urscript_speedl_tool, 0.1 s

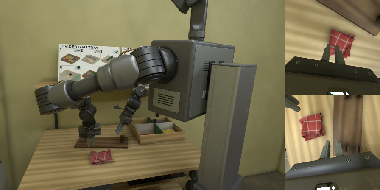R -135 498 1121, -46 88 -13, -27 0 96, 16. L -266 513 974, 0 97 25, 96 -7 27, 15. Base. Camera 614, 1 22 98, 100 -4 0

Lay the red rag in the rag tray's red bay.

speedl(in_tool([0.000, 0.000, 0.000, 0.00, 0.00, 0.00]), a=5) # right
rq_move(218) # right
speedl(in_tool([-0.024, -0.009, 0.079, 0.01, 0.00, -0.04]), a=5) # left
rq_move(219) # left
set_base([0.000, 0.000, 0.00])
